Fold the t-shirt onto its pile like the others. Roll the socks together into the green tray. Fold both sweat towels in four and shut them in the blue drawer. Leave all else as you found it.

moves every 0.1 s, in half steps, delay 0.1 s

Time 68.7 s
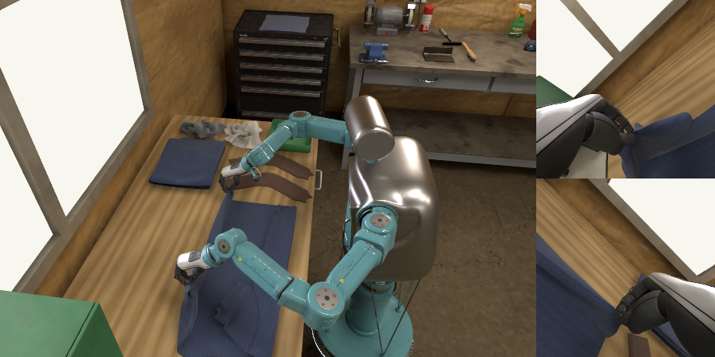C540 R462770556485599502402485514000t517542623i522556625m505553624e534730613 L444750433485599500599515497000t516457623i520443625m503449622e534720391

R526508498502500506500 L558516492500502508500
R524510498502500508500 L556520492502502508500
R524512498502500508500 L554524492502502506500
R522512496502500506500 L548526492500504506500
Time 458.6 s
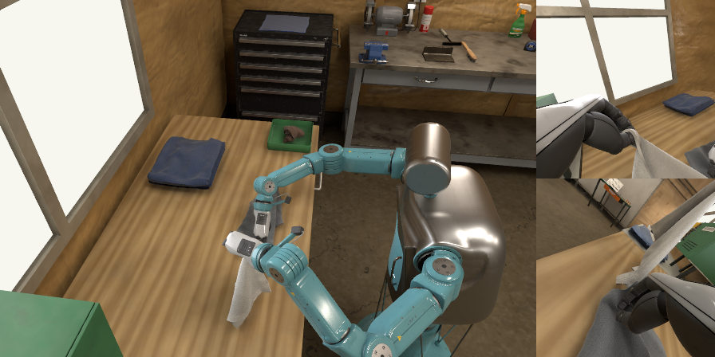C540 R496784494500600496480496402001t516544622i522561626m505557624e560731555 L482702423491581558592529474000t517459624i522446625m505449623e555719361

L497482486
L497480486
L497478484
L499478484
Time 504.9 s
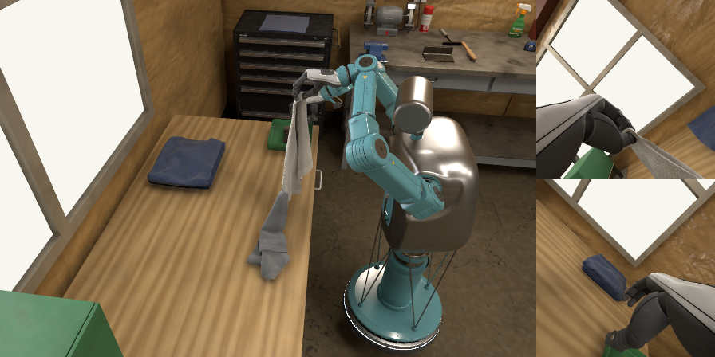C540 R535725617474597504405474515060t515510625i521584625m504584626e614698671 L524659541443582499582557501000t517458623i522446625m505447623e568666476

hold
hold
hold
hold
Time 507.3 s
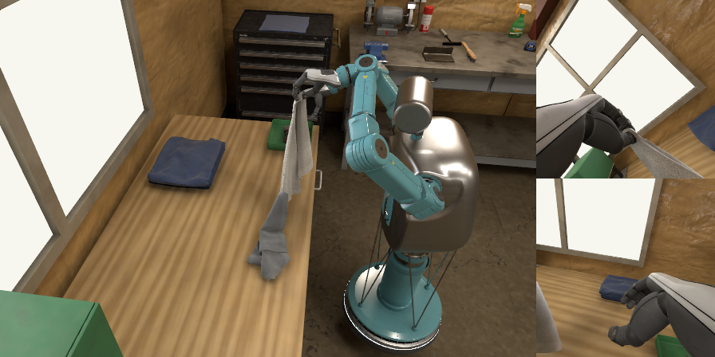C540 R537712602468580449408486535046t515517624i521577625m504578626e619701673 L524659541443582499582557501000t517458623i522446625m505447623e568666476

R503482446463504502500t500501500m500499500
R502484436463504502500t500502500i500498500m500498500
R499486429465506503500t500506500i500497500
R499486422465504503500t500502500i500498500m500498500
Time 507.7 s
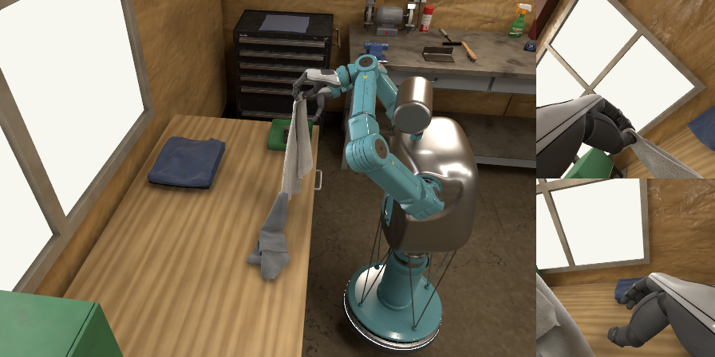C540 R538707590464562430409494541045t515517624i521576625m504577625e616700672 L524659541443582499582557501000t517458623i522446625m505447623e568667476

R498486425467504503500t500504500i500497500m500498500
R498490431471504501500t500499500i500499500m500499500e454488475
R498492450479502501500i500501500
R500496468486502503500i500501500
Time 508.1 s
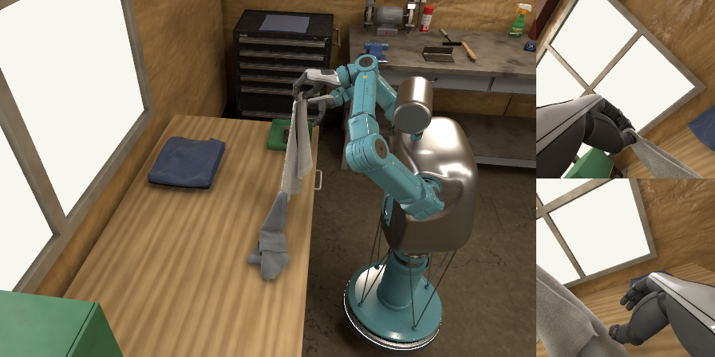C540 R537704574461544419410502544038t515521624i521573625m504574625e606698667 L524659541443582499582557501000t517458623i522446625m505447623e568667476

R499498485
hold
hold
R501500502
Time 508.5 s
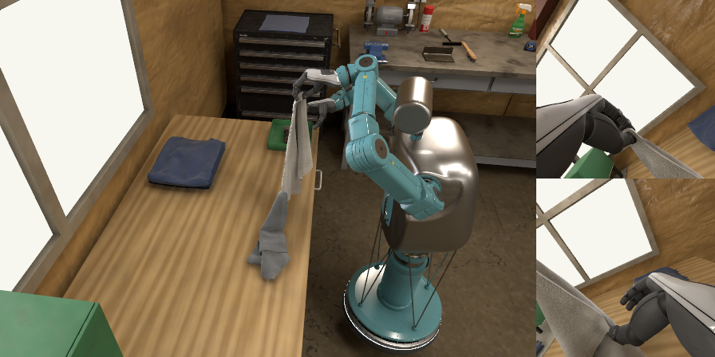C540 R537703570460539417411504545040t515519624i521574625m504574625e602698665 L524659541443582499582557501000t517458623i522446625m505447623e568667476

hold
hold
hold
hold
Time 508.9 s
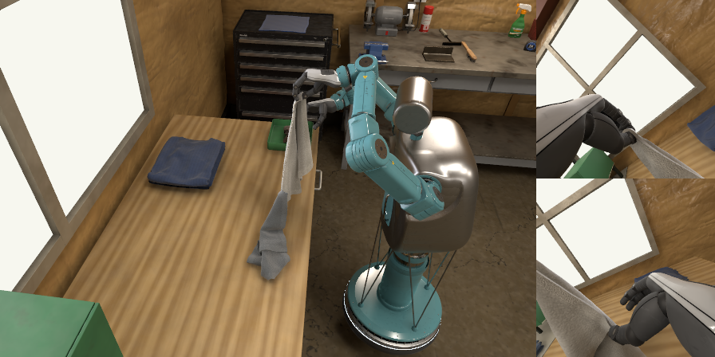C540 R537703570460539417411504545040t515519624i521574625m504574625e603698665 L524659541443582499582557501000t517458623i522446625m505447623e568667476

R496502495
R494506487
R488512477
R485514467499500498500
R481518462
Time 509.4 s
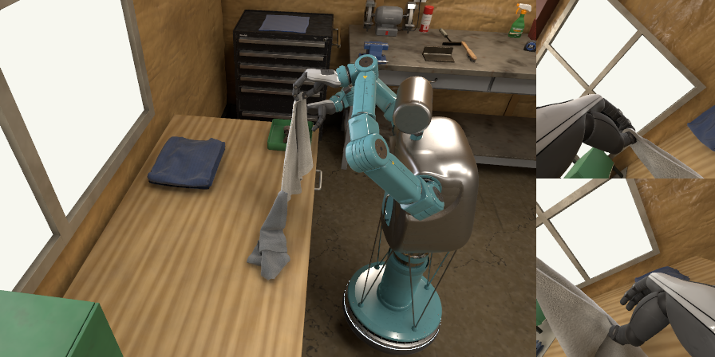C540 R536704568460539417411504545040t515519624i521574625m504574625e600698664 L524659541443582499582557501000t517458623i522446625m505447623e568667476

R480518460t500501500
R481518462i500499500m500499500
R484516465t500503500i500497500m500497500e469496470
R486514471t500504500m500498500
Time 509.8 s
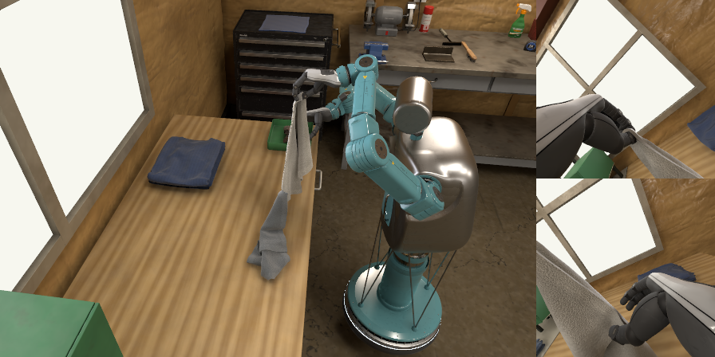C540 R532708559460539417411505545040t515520624i521574625m504574625e591699657 L524659541443582499582557501000t517458623i522446625m505447623e568667476

R490510478t501513498i500492499m500496499
R493508485t500501500i500499500m500499500
R496504493t501509498i500493499m500495499
Rt499495501i500502501m500500501
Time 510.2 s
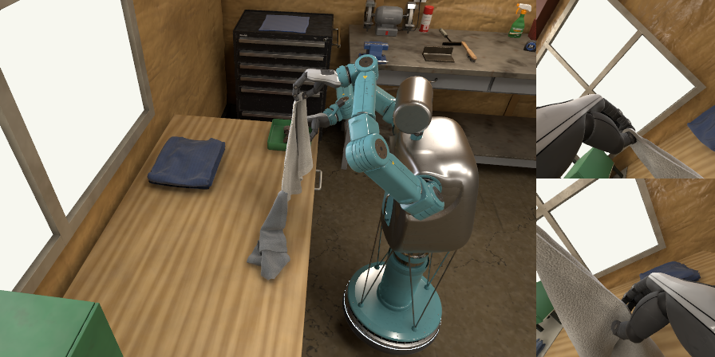C540 R529710555460539417411505545027t516528624i521568625m504571625e587698653 L524659541443582499582557501000t517458623i522446625m505447623e568667476

R500500500
hold
hold
hold
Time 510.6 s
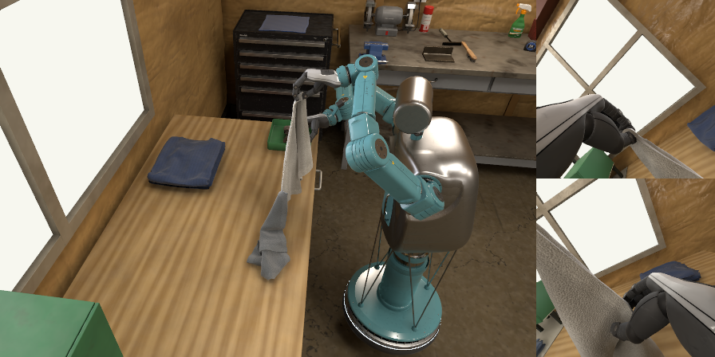C540 R529710554460539417411505545031t515524624i521570626m504570626e587698653 L524659541443582499582557501000t517458623i522446625m505447623e568667476

Rt500502500i500498500m500499500
Rt501507499i500494499m500497499
Rt500504500i500495500m500496500
Rt501508498i500494498m500497499
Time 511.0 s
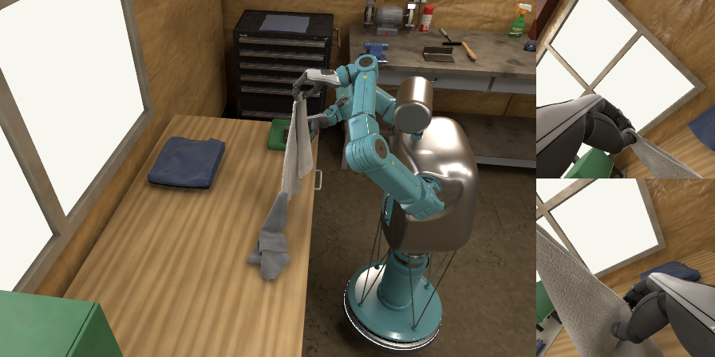C540 R529710554460539417411505545028t515525624i521568626m504569626e587698653 L524659541443582499582557501000t517458623i522446625m505447623e568667476

Rt500499500i500499500m500499500
Rt500502499i500497499m500498499
Rt501514496i499490497m500494498
Rt500500501i500499501m500497501
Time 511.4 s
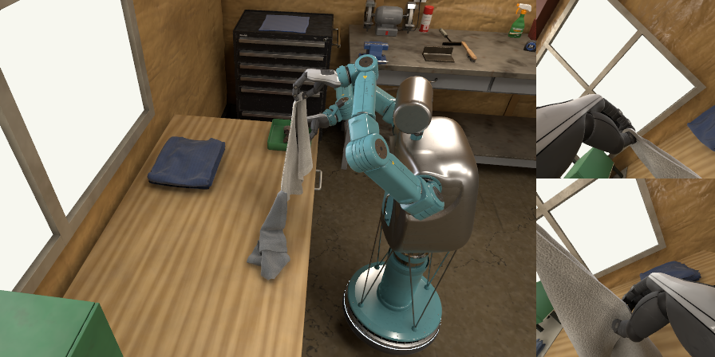C540 R529710554460539417411505545021t516529624i521563625m504566625e587698653 L524659541443582499582557501000t517458623i522446625m505447623e568667476

Rt500500501i500500501m500500501
Rt501512497i500492498m500495499
Rt503529487i499480491m500489495
Rt504531484i499479490m500487495
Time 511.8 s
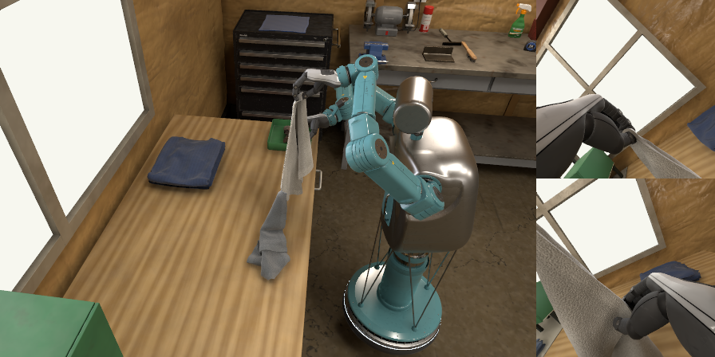C540 R529710554460539417411505545010t516536623i521558624m504563625e587698653 L524659541443582499582557501000t517458623i522446625m505447623e568667476

Rt503528485i499480491
Rm500494498
Rt504528485i501479490
Rt504529484i501477489m501494498
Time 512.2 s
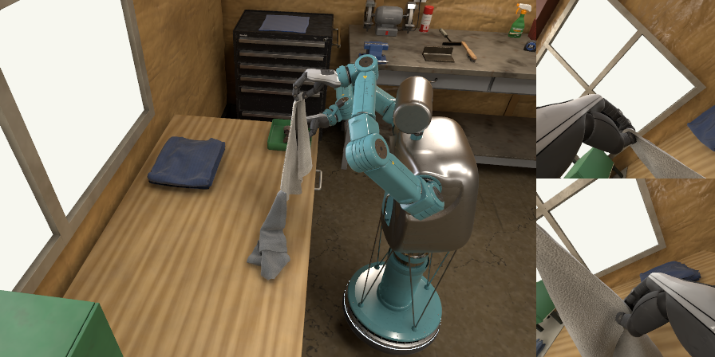C540 R529710554460539417411505545000t516542621i519555624m504553622e587698653 L524659541443582499582557501000t517458623i522446625m505447623e568667476

Rt504530484i500477489m501493498
Ri500476489
Rt504531483i499476488m500493497
Ri498475488m500493497
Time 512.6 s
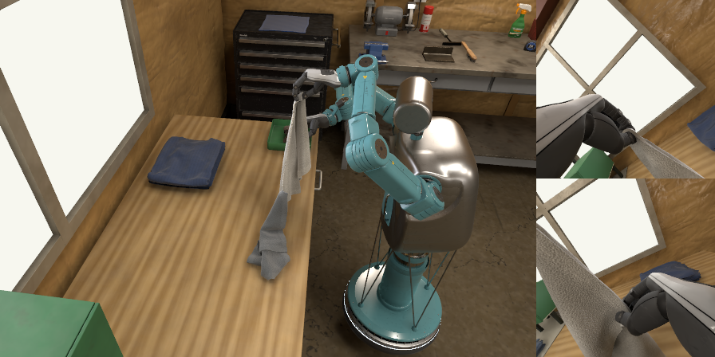C540 R529710554460539417411505545000t517542622i521555624m504552622e587698653 L524659541443582499582557501000t517458623i522446625m505447623e568667476

hold
Rt503531483m501493497
Rt503532482i497475487
Rm501493496
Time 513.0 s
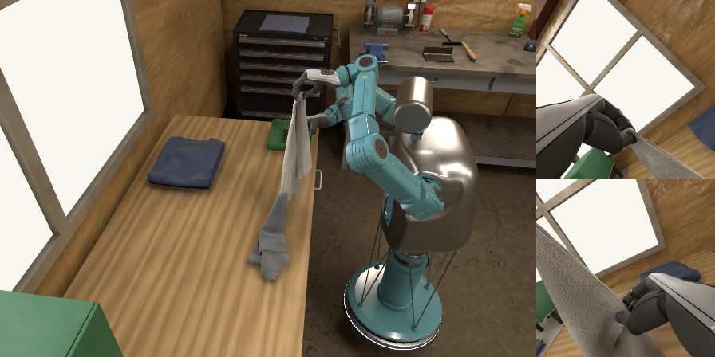C540 R529710554460539417411505545000t517542622i522554625m504551622e587698653 L524659541443582499582557501000t517458623i522446625m505447623e568667476

Ri497474487
hold
Rt503533482
hold
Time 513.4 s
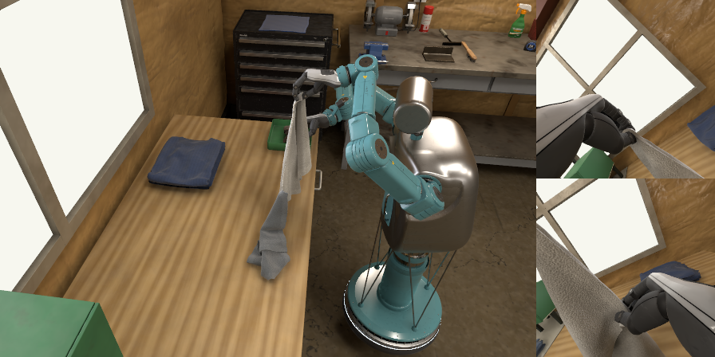C540 R529710554460539417411505545000t517542623i522554625m504550622e587698653 L524659541443582499582557501000t517458623i522446625m505447623e568667476

Rm501492496
Rt503534481i497473486
hold
hold
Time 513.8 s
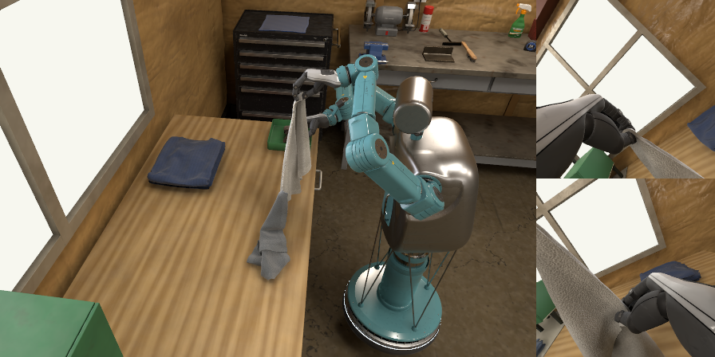C540 R529710554460539417411505545000t517542623i522554626m505551623e587698653 L524659541443582499582557501000t517458623i522446625m505447623e568667476

R501498504502500499500 L500498500
R503494509506500500500 L501496502502502499500
R506488519511498501500 L504494505
R510482528513498502500 L506494504499502498500
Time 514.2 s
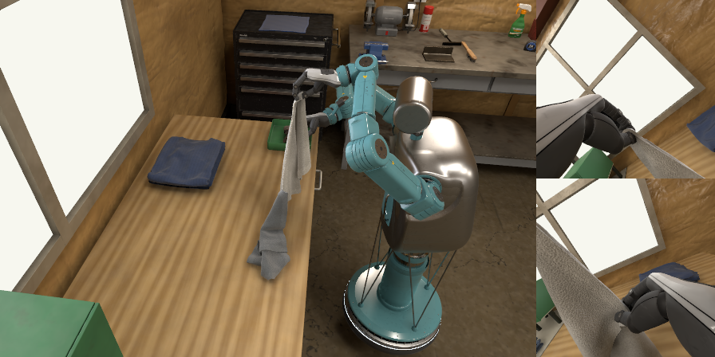C540 R529710556460541418411504545000t518542623i522554626m505551623e587698653 L524659541443582500582557501000t517458623i522446625m505447623e568666476

R510476537515498501500 L507494508499504496500
R511474540520498502500 L508494510499506496500
R512474542522498501500e539476523 L508496510
R512474542520498502500e541476520 L508496510501504497500
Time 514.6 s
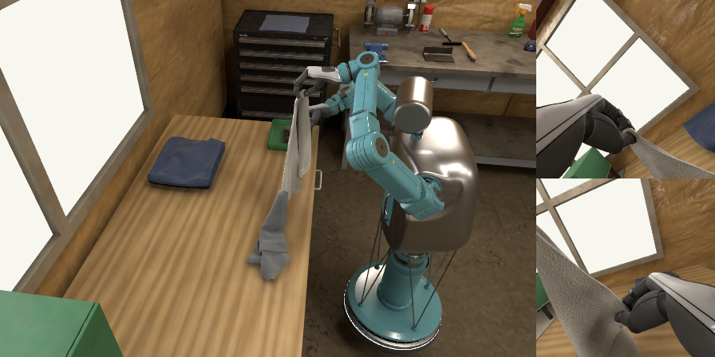C540 R532705564461551423410497544000t518542623i522554626m505551623e594694657 L526657543444583501583556498000t517458623i522446625m505447623e568666477

R512472542520498502500 L510498511501504497500
R512474542522498501500 L508500512499506496500
R512474542522498501500 L508502512
R512474542522498503500 L508502512501504496500
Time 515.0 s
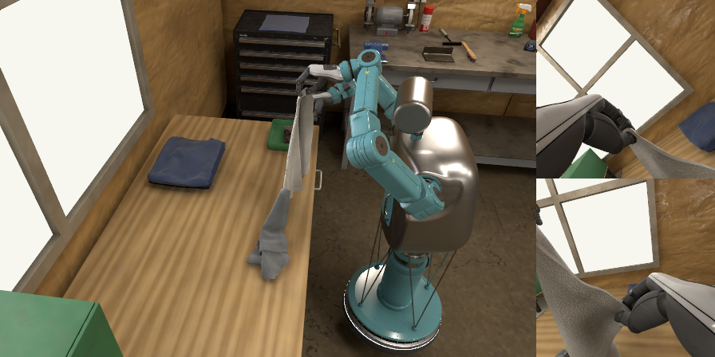C540 R534700573462561431409490541000t518542623i522554626m505551623e602690661 L528657545446584502584554495000t517458623i522446625m505447623e569665479

R512474542522498503500 L509502514501504496500
R513474540522498501500 L509504514501506497500
R512476542523498501500 L509508514499506498500
R512478542524498502500 L509508514499504496500
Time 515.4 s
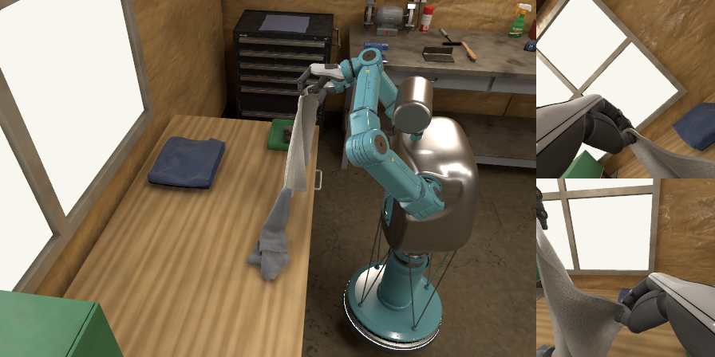C540 R537695582462571441409482538000t518542623i522554626m505551623e608688664 L530658548448585504585552493000t517458623i522446625m505447623e568665480

R512480542524498502500m500491495 L510512516499504496500e505496503
R514480542524498502500e526492508 L510514518501506496500e508494497
R513480540523498501500e525492506 L510518516501506496500e508492497
R511482540523498501500e522494508 L510520518e503496501
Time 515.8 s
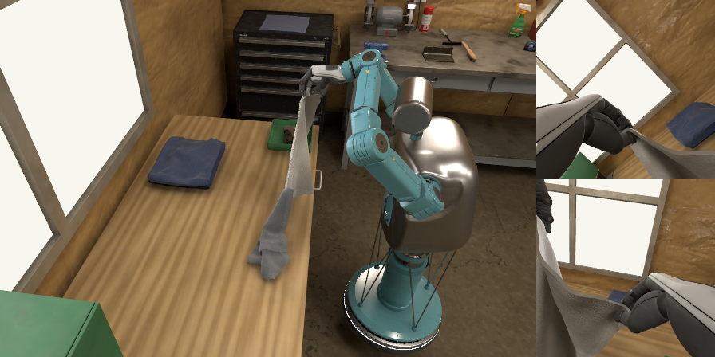C540 R540691591461580454409474532000t518542623i522554626m506551623e613687666 L532661551451587506586550489000t517458623i522446625m505447623e569665481

R511486540524498502500 L510522518499504498500
R513486540522498503500 L511524520499506496500
R513488538522498503500 L511526520501506496500
R511488539524498502500 L511528521501506496500e501500502
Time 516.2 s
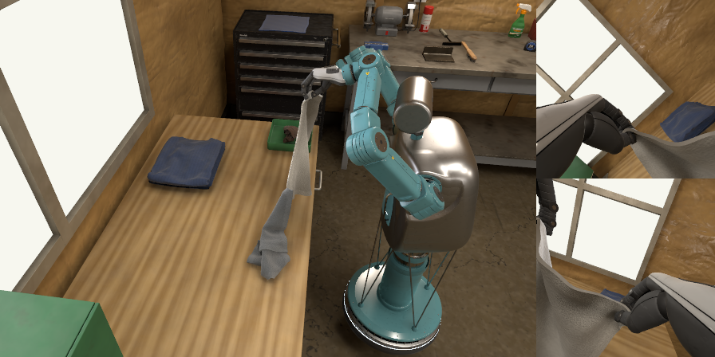C540 R542688600461586467409468526000t518542623i522554626m506551623e617687668 L534666555453588507587548486000t517458623i522446625m505447623e569665482

R511490539524498502500 L511532521499506496500e506494500
R513492538523498501500 L511532521499504496500e503498503
R512492536523498501500 L511534521501504496500e494506508
R511494534524498502500 L510536524501506496500e491510510
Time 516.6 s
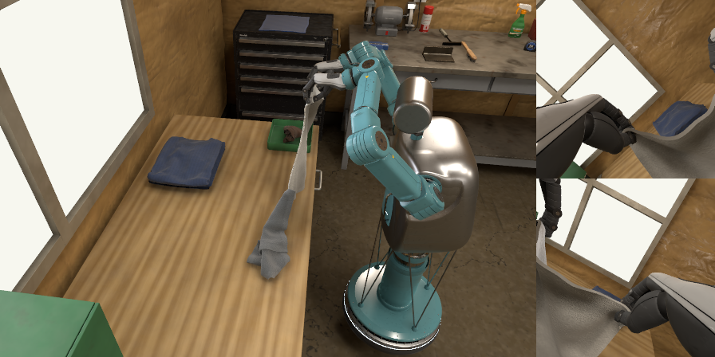C540 R545686609460590481409463519000t518542623i522555626m506551623e620687669 L536673560455589508587545483000t517458623i522446625m505447623e569665483

R511494534524498502500 L510536524501506497500
R511494534524498502500 L512538523499506498500
R510496530522498501500 L510536524499504496500
R510498524517498501500 L509532520499504496500
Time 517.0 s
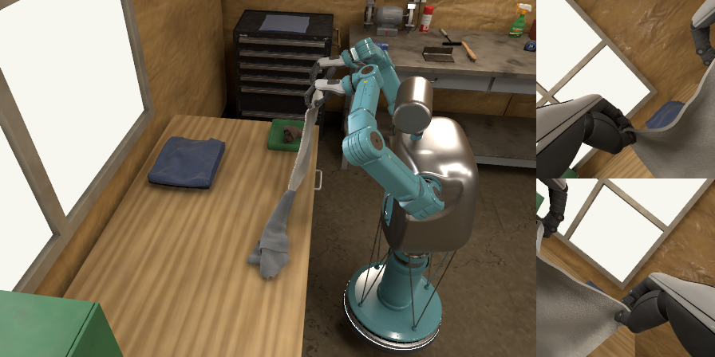C540 R547685617459591496409459510000t518542623i522555626m506551623e623688670 L539680565458590510588544479000t517458623i522446625m505447623e567667485

R506498517513498502500 L507522515
R503498509 L505514509
R501498504504500501500
hold
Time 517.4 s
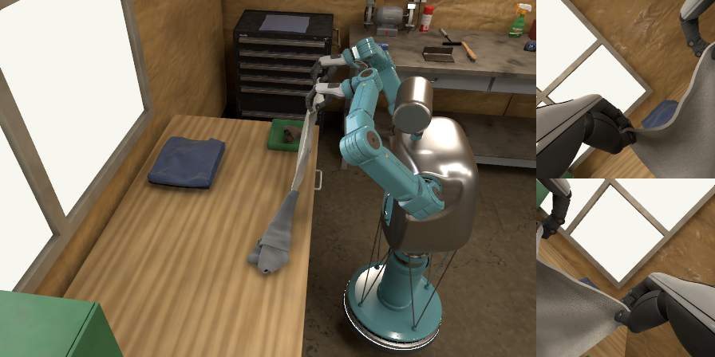C540 R548685620458591503410458506000t518542623i522555626m506551623e624689671 L540685568459590510588543478000t517458623i522446625m505447623e566668487

R500500500
hold
hold
hold
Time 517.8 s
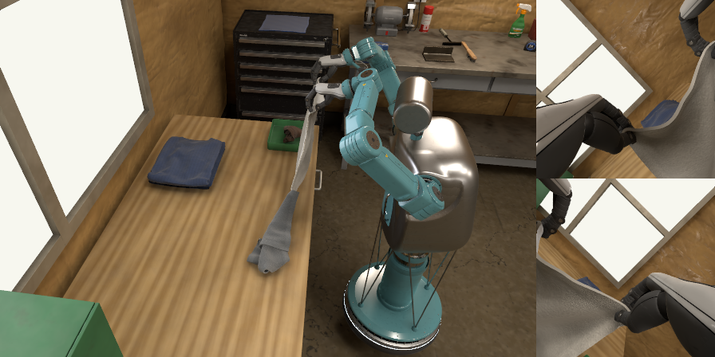C540 R548685620458591504410458506000t518542623i522555626m506551623e624689671 L540685568459591510588542478000t517458623i522446625m505447623e566669487

hold
hold
hold
hold
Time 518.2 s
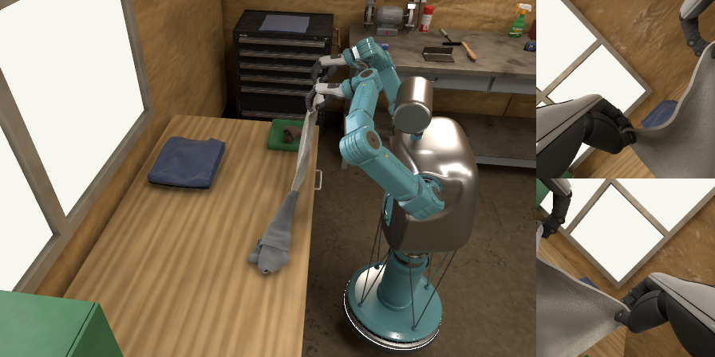C540 R548685620458591504410458506000t518542623i522555626m506551623e624689671 L540685568459591510588542478000t517458623i522446625m505447623e566669487

hold
hold
hold
hold
hold
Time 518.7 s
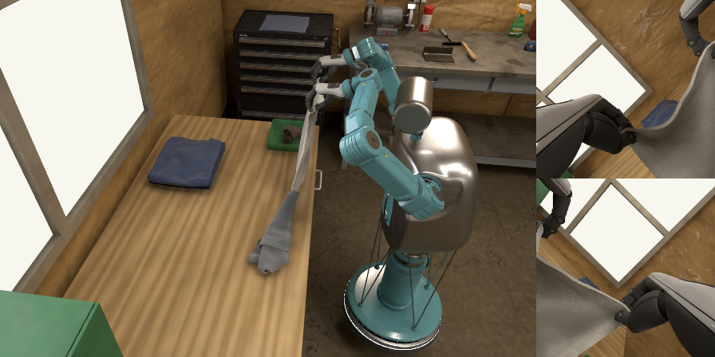C540 R548685620458591504410458506000t518542623i522555626m506551623e624689671 L540685568459591510588542478000t517458623i522446625m505447623e566669487

hold
hold
hold
R501500497 L503500497
R501500496 L506500492
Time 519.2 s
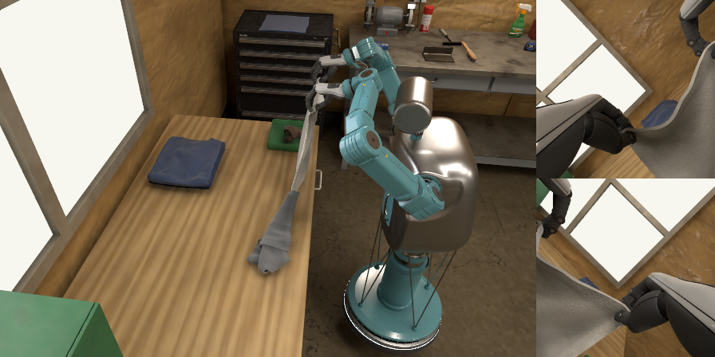C540 R548685620458591504410458506000t518542623i522555626m506551623e624689671 L540685568459591510588542478000t517458623i522446625m505447623e566669487

R502500493 L510500486e507492483
R503500489498500501500 L515502480e512486479
R502502487 L518504477e512486473
R502504487 L515504476e510490473
